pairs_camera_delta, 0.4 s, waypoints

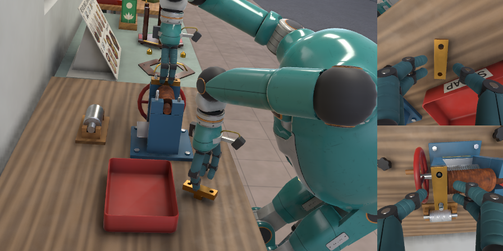R -63 -138 1186, -12 91 40, 11 41 -90, 41, tips 0 -30 145, 12 29 147, -12 28 147. L 30 121 990, -10 88 47, -42 39 -82, 41, tips 0 29 145, 12 -28 146, -12 -28 147. Base. Camera 590, 12 -89 -44

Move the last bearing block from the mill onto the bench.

R: position x=-1 y=+8 z=+4 grip=-35 thumb thumb_x=+0 thumb_y=+11 thumb_z=+0 index index_x=+0 index_y=-13 index_z=-1 middle middle_x=+0 middle_y=-14 middle_z=-1 | L: position x=-3 y=-104 z=-28 rotation rx=-4.6 ry=+26.9 rz=+14.9 grip=+26 thumb thumb_x=+0 thumb_y=+13 thumb_z=+0 index index_x=+0 index_y=-13 index_z=+0 middle middle_x=+0 middle_y=-13 middle_z=+0 | base forward=+0 left=+0 turn_left=+0.0
